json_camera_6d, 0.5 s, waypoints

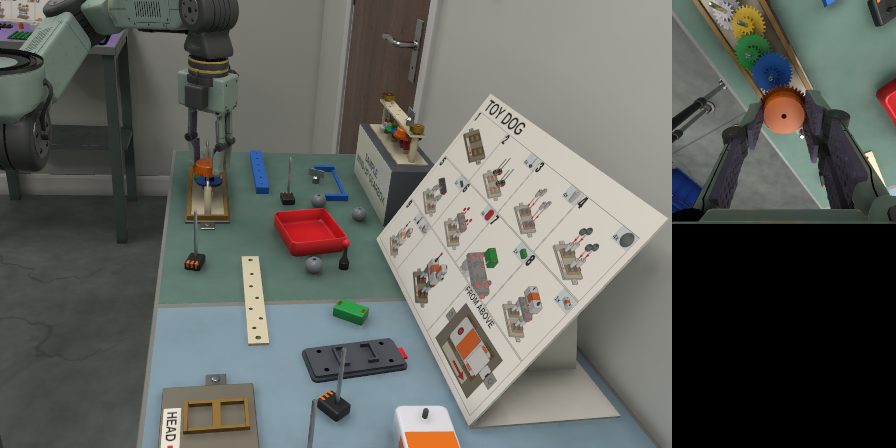R -220 -113 1037, -10 88 47, 94 25 -25, 39. Base. Camera 497, 10 -88 -46
{"arm": {"position": [-0.220, -0.113, 1.037], "rotation": [0.337, -0.409, 0.848, 0.936, 0.246, -0.254], "gripper": 0.039}, "base": [0.000, 0.000, 0.000]}

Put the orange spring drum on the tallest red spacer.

{"arm": {"position": [-0.222, -0.091, 1.049], "rotation": [0.337, -0.411, 0.847, 0.937, 0.238, -0.257], "gripper": 0.030}, "base": [0.000, 0.000, 0.000]}
